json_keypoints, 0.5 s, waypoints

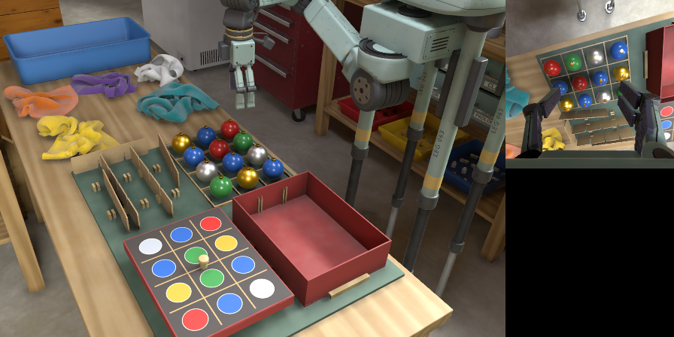R 537 -163 213, -1 0 -100, 24 97 0, 94. Base. Camera 1077 774 751, -43 -69 -58, -86 52 2
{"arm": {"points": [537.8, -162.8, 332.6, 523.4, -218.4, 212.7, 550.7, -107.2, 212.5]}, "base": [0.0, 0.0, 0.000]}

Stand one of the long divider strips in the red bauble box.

{"arm": {"points": [606.0, -149.8, 307.0, 591.4, -170.9, 186.9, 621.1, -128.7, 187.0]}, "base": [-0.1, -0.1, 0.000]}
